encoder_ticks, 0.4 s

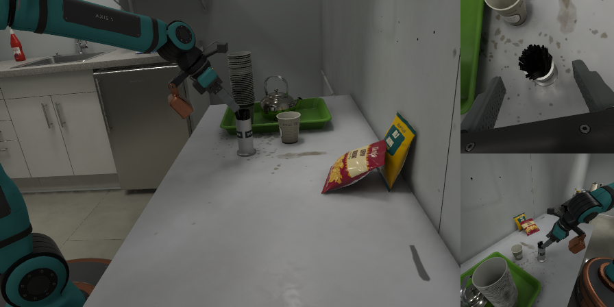R joints -63 -10 120 -24 41 -138, 381 499 157, 47 33 -82, 57 -82 0, 76. Camera 857 -414 431, -44 81 -38, 89 44 -11
1329,1936,3408,1772,2515,483,76

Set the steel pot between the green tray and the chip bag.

1341,1976,3445,1736,2442,522,76
